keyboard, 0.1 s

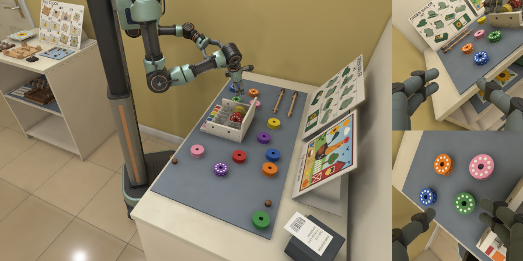R 206 661 1096, 26 88 40, 13 38 -92, 64, tips 0 -41 145, 12 40 146, -12 40 147. L 124 637 1404, 73 37 -58, -67 54 -51, 55, tips 0 37 145, 12 -35 146, -12 -36 147. Base. Camera 782, 0 66 76, 100 0 0

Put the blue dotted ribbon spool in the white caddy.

R> d1 f2 w11 e4 j5 L> x1
